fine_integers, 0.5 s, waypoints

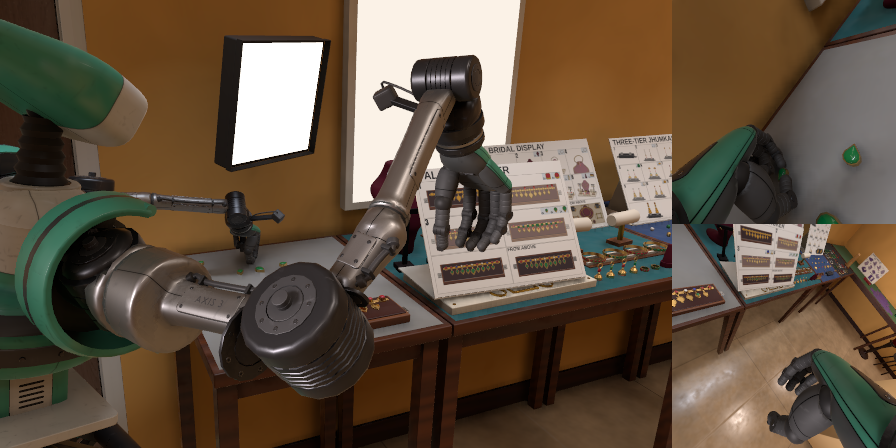R 419 -442 338, -19 0 -98, 98 0 -19, 36, tips 15 21 124, 21 72 125, 4 72 125, -12 73 122, -27 75 109. L 684 366 -3, 5 5 -100, -74 -67 -7, 3, tips 18 -33 106, 19 -57 108, 7 -44 73, -10 -40 65, -21 -39 59. Base. Camera -219 -862 600, 67 67 -31, 71 -70 2
41942,-44220,33763,-21186,-21288,2030,3645,1550,2085,12409,2111,7237,12545,447,7224,12505,-1213,7291,12202,-2719,7482,10937,68376,36624,-349,-28167,12423,-390,266,1777,-3277,10612,1852,-5727,10788,652,-4358,7311,-980,-4026,6501,-2149,-3891,5855,0,0,0

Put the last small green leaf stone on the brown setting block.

41935,-44233,33764,-21187,-21289,2029,3632,1544,2046,12400,2087,7296,12519,451,7228,12502,-1210,7296,12199,-2726,7494,10938,68322,34688,1754,-28373,12041,-472,0,1810,-3690,10400,1957,-5157,10583,655,-4363,6718,-973,-4021,5955,-2059,-3952,5464,0,25,-3
